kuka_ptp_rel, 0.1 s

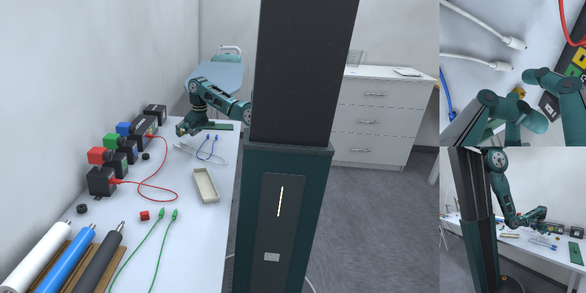R joints -60 9 99 1 -113 3, 293 367 51, 31 49 -82, 44 69 58, 33, tips 0 30 107, 19 11 153, -19 11 152. Torso joints 730. Base. Camera -884 119 596, 89 7 -45, 10 -99 4

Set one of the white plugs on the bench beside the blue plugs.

PTP_REL {A1 -0.03, A2 0.67, A3 -2.39, A4 0.02, A5 0.20, A6 0.16}
GRIP(33.2)
